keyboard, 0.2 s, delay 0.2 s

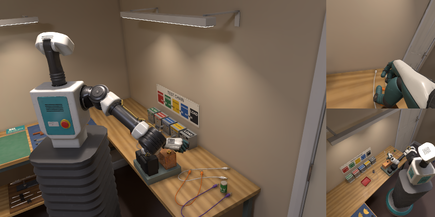R 70 861 1289, 49 83 27, 87 -43 -25, 14, tips 17 27 107, 17 67 108, 6 43 74, -10 40 66, -21 39 59. Base. Camera 997, -3 41 91, 100 6 0

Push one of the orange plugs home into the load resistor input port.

> d4 f31 s4 i1 e1 j8 x1
